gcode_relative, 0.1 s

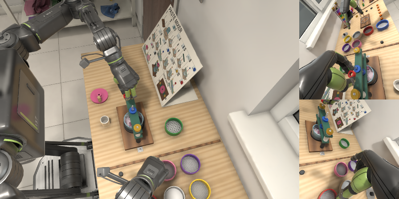R 418 -283 192, 0 0 -100, 71 71 0, 72, tips 15 -12 123, 15 106 124, 6 44 74, -10 40 66, -22 39 59. L 407 29 215, 1 -3 -100, -44 90 -3, 15, tips 15 -32 124, 24 -62 125, 6 -61 125, -10 -43 56, -22 -42 51. Base. Camera 366 -435 916, 15 51 -85, 97 -26 2

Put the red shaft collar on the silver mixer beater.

T1 G91 G1 X0.3 Y0.1 Z-0.3 A0.0 B0.0 C0.0 S72.0
T2 G91 G1 X4.9 Y-11.1 Z-1.9 A0.0 B0.0 C0.0 S0.3
